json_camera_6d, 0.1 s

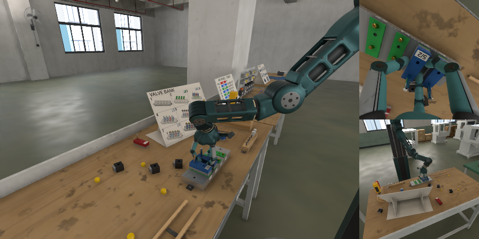R 106 166 741, 1 91 41, -58 33 -74, 36, tips 0 -34 153, 19 11 151, -20 11 151. Base. Camera 493, 1 -93 -38
{"arm": {"position": [0.106, 0.166, 0.741], "rotation": [0.815, 0.229, -0.533, -0.580, 0.334, -0.743], "gripper": 0.036, "thumb": [0.000, -0.034, 0.153], "index": [0.019, 0.011, 0.151], "middle": [-0.020, 0.011, 0.151]}, "base": [0.000, 0.000, 0.000]}

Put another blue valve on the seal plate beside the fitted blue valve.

{"arm": {"position": [0.108, 0.150, 0.737], "rotation": [0.814, 0.231, -0.533, -0.581, 0.336, -0.742], "gripper": 0.036, "thumb": [0.000, -0.032, 0.153], "index": [0.020, 0.012, 0.152], "middle": [-0.020, 0.012, 0.152]}, "base": [0.000, 0.000, 0.000]}
